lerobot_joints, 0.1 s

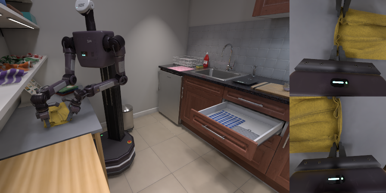R joints 14 -1 -10 75 -25 -93 -109, 498 -137 800, -5 -6 -100, 58 81 -8, 7. L joints -16 -3 -32 98 4 -54 -12, 396 -60 803, 39 -36 -85, -58 -81 8, 6. Torso joints 821. Base. Camera 1049 789 1356, -87 -31 -39, -33 94 -2
{"right_j1.pos": 14.5, "right_j2.pos": -0.8, "right_j3.pos": -10.4, "right_j4.pos": 74.9, "right_j5.pos": -25.2, "right_j6.pos": -92.7, "right_j7.pos": -108.9, "right_grip.pos": 7, "left_j1.pos": -15.9, "left_j2.pos": -3.2, "left_j3.pos": -31.6, "left_j4.pos": 97.7, "left_j5.pos": 4.2, "left_j6.pos": -54.2, "left_j7.pos": -11.5, "left_grip.pos": 6, "t1.pos": 820.5, "forward.pos": 0.0, "left.pos": 0.0, "turn_left.pos": 0.0}

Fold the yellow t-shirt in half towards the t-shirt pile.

{"right_j1.pos": 13.0, "right_j2.pos": -1.5, "right_j3.pos": -8.5, "right_j4.pos": 79.0, "right_j5.pos": -26.3, "right_j6.pos": -94.9, "right_j7.pos": -109.4, "right_grip.pos": 2, "left_j1.pos": -15.6, "left_j2.pos": -1.9, "left_j3.pos": -34.5, "left_j4.pos": 100.4, "left_j5.pos": 7.7, "left_j6.pos": -56.1, "left_j7.pos": -12.1, "left_grip.pos": 1, "t1.pos": 820.6, "forward.pos": 0.0, "left.pos": 0.0, "turn_left.pos": 0.0}
